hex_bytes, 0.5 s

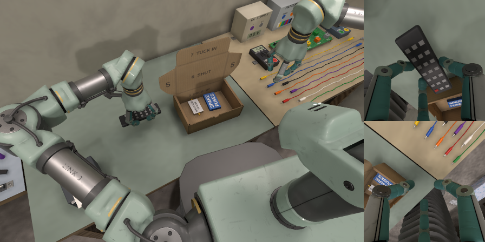R 349 564 549, 0 100 0, 60 0 -80, 44, tips 0 -30 146, 26 15 146, -26 15 146. L -143 652 419, -1 100 0, -43 -1 90, 47, tips 0 39 147, 21 -18 145, -22 -18 144. Base. Camera 763, 1 85 52, 100 -1 0

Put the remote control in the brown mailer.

804802801800800800B128008008008008008008008008002736C27D27EB808852C59800800800800800800800800800800800800
